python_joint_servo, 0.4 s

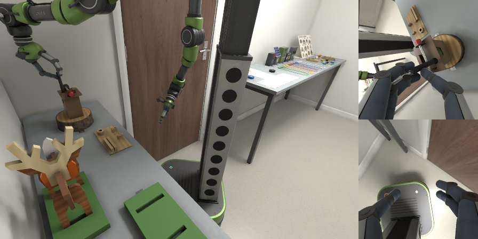R joints 40 -9 35 55 -59 4, 231 -201 651, 32 5 -95, -7 -99 -7, 70, tips 0 -44 145, 12 43 146, -12 43 146. L joints -6 47 38 0 -84 -167, 627 147 1041, -64 -8 -77, 76 10 -64, 5, tips 0 13 145, 12 -16 148, -12 -2 145. Torso joints 816. Base. Camera 49 871 1312, 5 -85 -52, -99 -9 5
right.servo_j([0.700, -0.158, 0.613, 0.965, -1.028, 0.067])
right.gripper.move(0.070)
right.move_thumb(0.000, -0.044, 0.145)
right.move_index(0.012, 0.043, 0.146)
right.move_middle(-0.012, 0.043, 0.146)
left.servo_j([-0.098, 0.814, 0.664, -0.002, -1.474, -2.915])
left.gripper.move(0.005)
left.move_thumb(0.000, 0.013, 0.145)
left.move_index(0.012, -0.016, 0.148)
left.move_middle(-0.012, -0.002, 0.145)
torso.move(0.816)
base.move(0.000, 0.000, 0.000)

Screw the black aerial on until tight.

right.servo_j([0.702, -0.159, 0.614, 0.964, -1.029, 0.067])
left.servo_j([0.001, 0.659, 0.948, -0.004, -1.605, -2.270])
left.gripper.move(0.020)
left.move_thumb(0.000, 0.020, 0.145)
left.move_index(0.012, -0.022, 0.147)
left.move_middle(-0.012, -0.015, 0.146)
